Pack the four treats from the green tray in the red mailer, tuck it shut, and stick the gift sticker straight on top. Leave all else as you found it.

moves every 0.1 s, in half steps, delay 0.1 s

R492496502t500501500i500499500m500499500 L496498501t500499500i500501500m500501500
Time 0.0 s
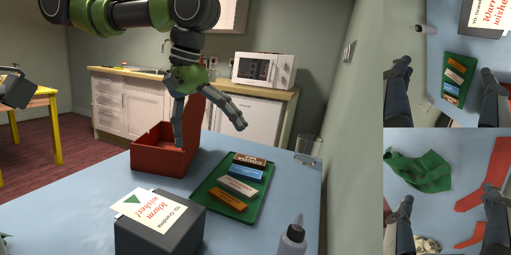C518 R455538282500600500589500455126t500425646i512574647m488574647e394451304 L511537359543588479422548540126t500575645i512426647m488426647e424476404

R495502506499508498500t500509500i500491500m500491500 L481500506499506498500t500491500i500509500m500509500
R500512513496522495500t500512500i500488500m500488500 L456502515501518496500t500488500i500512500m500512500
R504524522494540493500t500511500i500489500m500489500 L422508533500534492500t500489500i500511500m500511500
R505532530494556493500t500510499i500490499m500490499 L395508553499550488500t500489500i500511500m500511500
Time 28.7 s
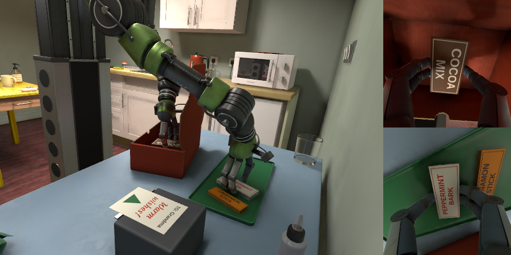C518 R540584388499600499429499430042t500470645i512529647m488529647e457481395 L487576434512599499478501402056t500537645i512464646m488463646e446497526

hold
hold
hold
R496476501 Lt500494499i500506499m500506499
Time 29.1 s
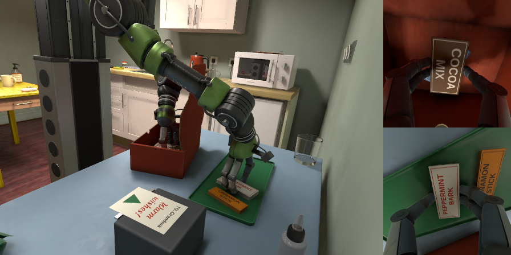C518 R540584388499600499429499430042t500470645i512529647m488529647e457481395 L487580434512599499478501402056t500537645i512464647m488463646e447498526

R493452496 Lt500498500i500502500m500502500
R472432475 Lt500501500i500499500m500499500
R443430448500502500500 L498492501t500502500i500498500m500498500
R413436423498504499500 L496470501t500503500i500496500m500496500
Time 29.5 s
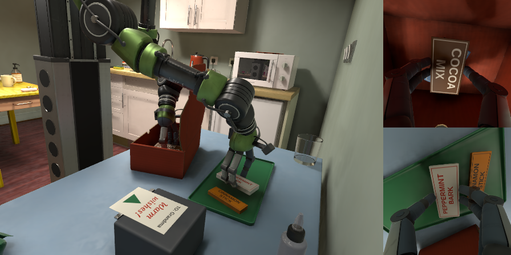C518 R538577386499600499429498430042t500470645i512529647m488529647e451485396 L487580434512599499478501402058t500538645i512463647m488462646e447498526

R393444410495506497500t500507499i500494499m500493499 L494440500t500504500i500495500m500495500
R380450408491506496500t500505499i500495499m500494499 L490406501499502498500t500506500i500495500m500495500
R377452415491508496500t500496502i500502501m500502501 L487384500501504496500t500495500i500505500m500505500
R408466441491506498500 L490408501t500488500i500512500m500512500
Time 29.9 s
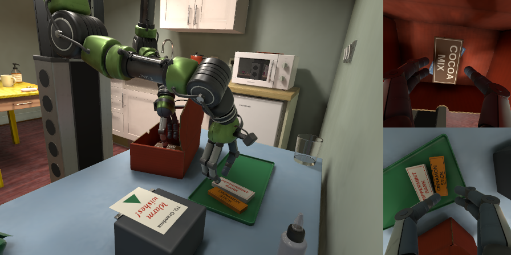C518 R521567372501600496427498432023t500480643i512521645m488521645e432494396 L486569434512599498478501403067t500543645i512458647m488458646e446497528

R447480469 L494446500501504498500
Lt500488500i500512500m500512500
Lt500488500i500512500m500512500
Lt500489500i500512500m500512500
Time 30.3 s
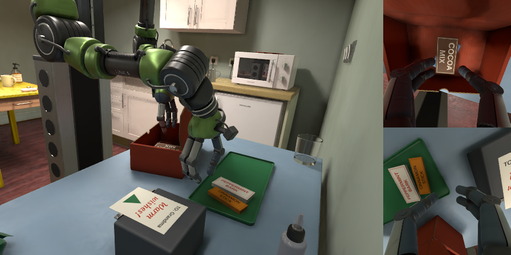C518 R512564366501600493425497433033t500474645i512524647m488525646e423498398 L485560434514599498476502403040t500529645i512471647m488471646e446496530

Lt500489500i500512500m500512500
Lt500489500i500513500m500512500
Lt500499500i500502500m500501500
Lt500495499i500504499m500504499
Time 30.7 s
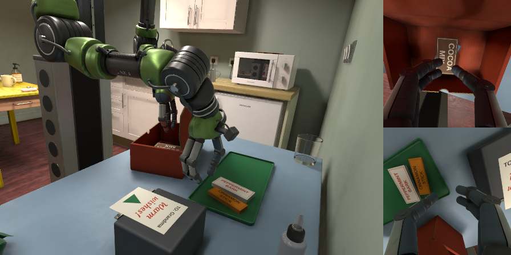C518 R512564366501600493425496434033t500474645i512524647m488525646e423498398 L485560434514599499476502403013t500515645i512485647m488485647e446496530

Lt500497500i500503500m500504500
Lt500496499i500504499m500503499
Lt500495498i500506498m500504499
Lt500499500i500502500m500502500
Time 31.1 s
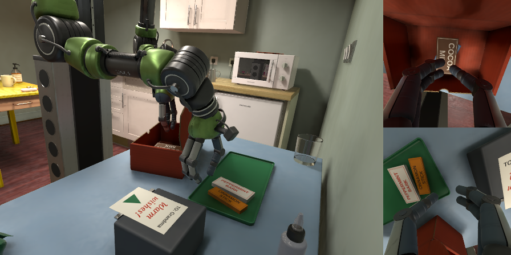C518 R512564366501600493425496433033t500474645i512524647m488525646e423498398 L485560434514599499476502403007t500512645i512488646m488488646e446496530

R504500505t500493500i500507500m500507500 Li500501500m500501500
R520504517502496499500t500488500i500512500m500512500 Lt500498500i500502500m500502500
R543512533502494501500 Lt500501501i500500501m500500501
R567518551505490503500 Lt500499500i500501500m500501500
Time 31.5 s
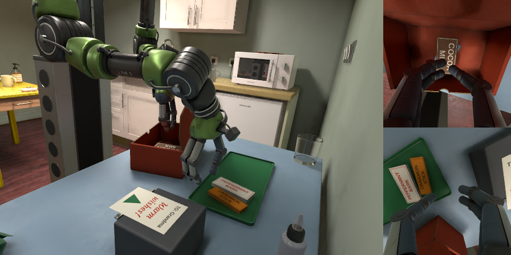C518 R514565367501600494426496433048t500467645i512531647m488532646e423497398 L485560434514599499476502403003t500511644i512491646m488489646e446496530

R584524565507488502500 Lt500501501i500499501m500500501
R592524573507486502500 Li500499500
R588522572506486500500
R572518562504488501500
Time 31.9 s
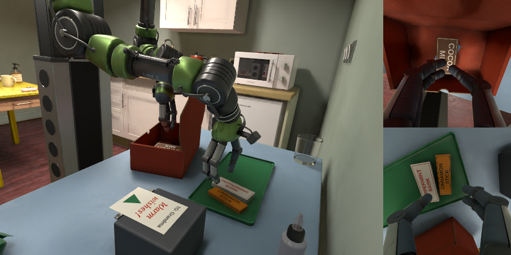C518 R528569378499600497431497428056t500463645i512536647m488536646e435494396 L485560434514599499476502403005t500511645i512490647m488489647e446496530

R551512548
R529506529502494499500
hold
hold
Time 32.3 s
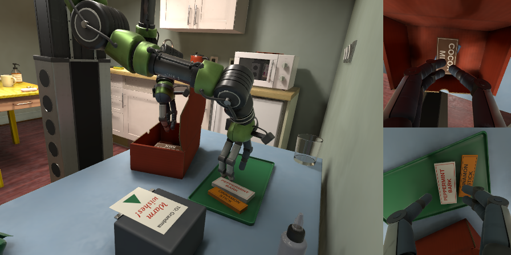C518 R536571385499600498435498424056t500463645i512536647m488536646e446489396 L485560434514599499476502403005t500512645i512490647m488489647e446496530

hold
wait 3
R500498500
hold
hold
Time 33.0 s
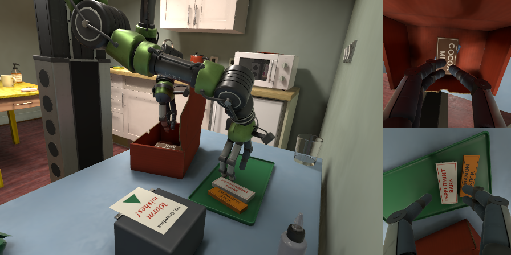C518 R536571386499600499435498424056t500463645i512536647m488536646e446488396 L485560434514599499476502403005t500512645i512490647m488489647e446496530

hold
R501520504500502500500
R504538505
R504548507
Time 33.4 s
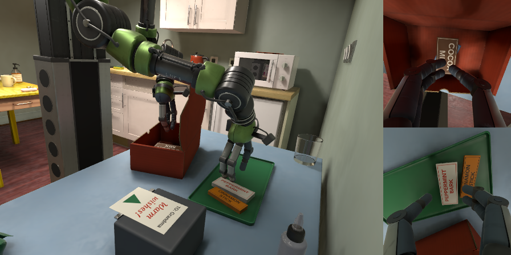C518 R537573386499600499434498424056t500463645i512536647m488536646e447488396 L485560434514599499476502403005t500512645i512490647m488489647e446496530

R502546506
R499534504
R497526503
hold
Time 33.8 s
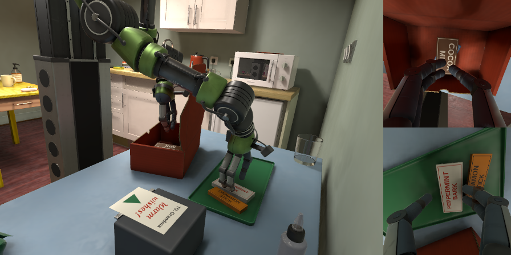C518 R538580387499600499434498425056t500463645i512536647m488536646e452485395 L486560434514599499476502403005t500512645i512490647m488489647e446496530

R498506501
R501500504
R504500507
R508498512
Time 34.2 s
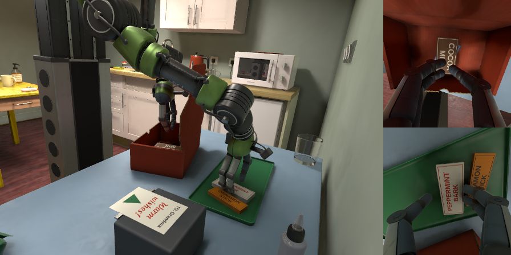C518 R538581387499600499434498425057t500463645i512536646m488537646e453484395 L485560434514599499476502403005t500512645i512490647m488489647e446496530

R510498512
hold
R502500506m500499500
hold
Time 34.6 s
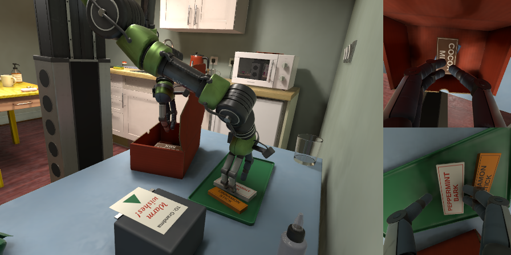C518 R539581388499600499434498425057t500463645i512537646m488537646e455482395 L485560434514599499476502403005t500512645i512490647m488489647e446496530

hold
hold
R495500497
R492500494m500499501
R490504493
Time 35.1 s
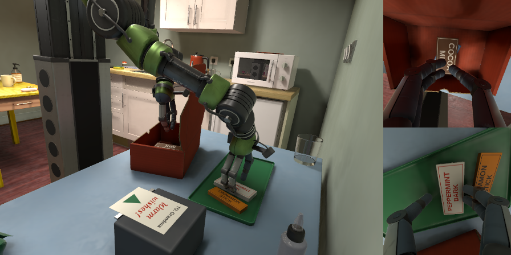C518 R539581388499600499434498425057t500463645i512537646m488537646e456482395 L485560434514599499476502403005t500512645i512490647m488489647e446496530

R490508495m500499501
R495510497
R498510499m500500499
R498506499
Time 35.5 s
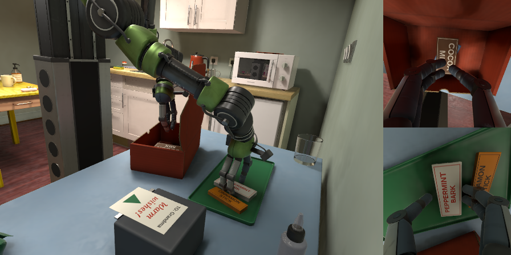C518 R538583388499600499434498425056t500463645i512536646m488536647e455482395 L485560434514599499476502403005t500512645i512490647m488489647e446496530

hold
Rm500501500
hold
Rt500504500i500496500m500496500
Rt500512500i500488500m500489500
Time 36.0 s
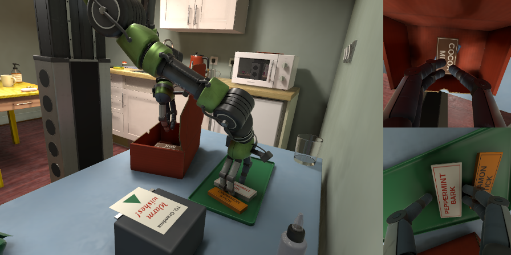C518 R538583387499600499434499425057t500462645i512536646m488536646e456481394 L485560434514599499476502403005t500512645i512490647m488489647e446496530

Rt500504500i500498500m500497500
Rt500507499i500495499m500495499
Rt500508498i500494499m500494499
hold
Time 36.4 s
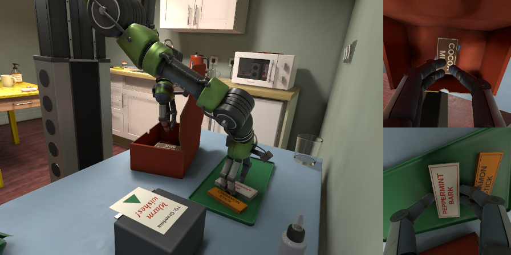C518 R538584387499600499434499425045t500469645i512531646m488531646e456481394 L485560434514599499476502403005t500512645i512490647m488489647e446496530

Rt500508499m500493499
Rt500508499i500494499
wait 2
R498476501 L498472494500512494500
R495452497 L500442485500524485500
R474432476499502498500 L500402477500542477500
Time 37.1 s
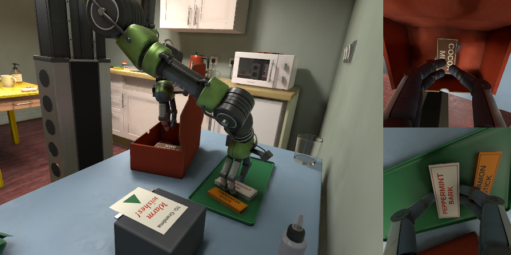C518 R538582387499600499434499425042t500470645i512529646m488529646e456482394 L486558433515599498473502404005t500512645i512490647m488489647e446496530

R444428452498506499500 L499376469498554471500
R412434428495510497500 L498360463498564465500
R394440414493512498500 L498354459498566463500
R383444411493512498500 L500356458498568463500
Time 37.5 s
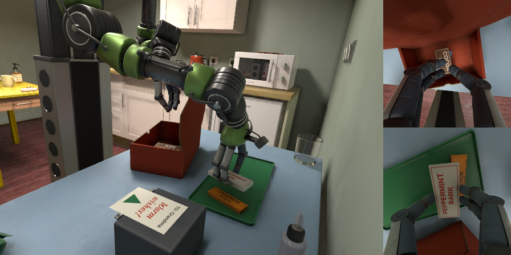C518 R530571379500600497432498427042t500470645i512529646m488529646e441491396 L486538428530595490446508416005t500512645i512490647m488489647e448497529

R377446415491514496500 L505362461498568463500
R369450428491516496500 L514372463497568461500
R360454443493516496500 L522382467495568460500
R354460470495518497500 L534396473494568458500
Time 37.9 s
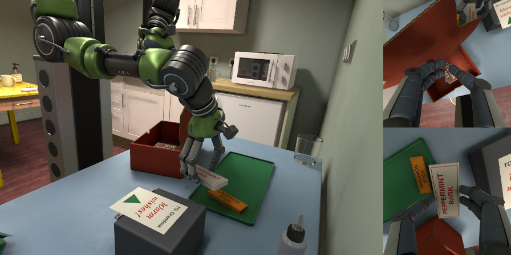C518 R509563365502600493426497433042t500470645i512529646m488529646e422498398 L488516421543587475421522443005t500512645i512490647m488489647e452499521

R351466497499520498500 L546408478492566457500
R359472537502524499500 L562426484492564457500
R376478574504524501500 L580440489491564455500
R409484610507522504500 L597460497490562453500
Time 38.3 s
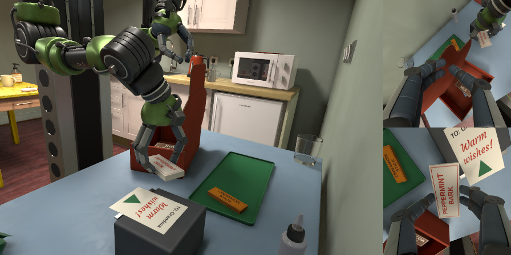C518 R486557365503600492418498442042t500470645i512529646m488529646e402501408 L497501417549574454413541473005t500512645i512490647m488489647e454500513

R445490635506516507500 L611476503490562451500
R480494647505510509500 L622498510490562451500
R505498655504504507500 L629512515492562450500
R522502654 L635532521494564452500
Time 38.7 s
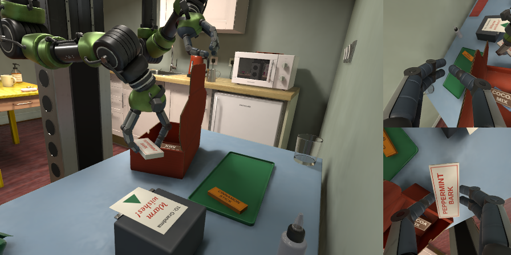C518 R476556386499600495414497450042t500470645i512529646m488529646e385499418 L515497417546558433422563501005t500512645i512490647m488489647e454501508

R531504656502498501500 L636544525497564453500
R534506655501496498500 L637558527500566456500
R536508654503494495500 L634566530501568460500
R539514649504494491500 L632570532505572465500
